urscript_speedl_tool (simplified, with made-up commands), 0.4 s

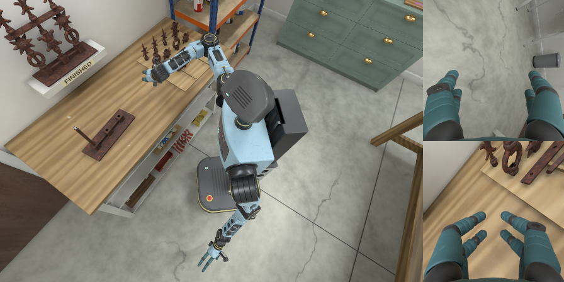R -279 891 805, -40 74 54, 92 35 20, 24, tips 18 -20 131, 19 20 131, -19 20 131, -19 -20 131. L 79 1400 -142, -34 70 -63, -65 -66 -38, 112, tips 19 66 131, 19 -66 131, -19 -66 131, -19 66 131. Base. Camera 1827, 6 90 43, 100 -7 0

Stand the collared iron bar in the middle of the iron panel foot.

right: speedl(in_tool([0.187, 0.187, 0.051, -0.37, -0.28, 0.40]), a=5)
right: rq_move(202)
right: set_thumb([0.000, 0.000, 0.000])
right: set_index([0.000, 0.000, 0.000])
right: set_middle([0.000, 0.000, 0.000])
right: set_ring([0.000, 0.000, 0.000])
left: speedl(in_tool([0.000, 0.000, -0.001, 0.00, 0.00, 0.00]), a=5)
left: rq_move(0)
left: set_thumb([0.000, 0.000, 0.000])
left: set_index([0.000, 0.000, 0.000])
left: set_middle([0.000, 0.000, 0.000])
left: set_ring([0.000, 0.000, 0.000])
set_base([0.000, 0.000, 0.000])
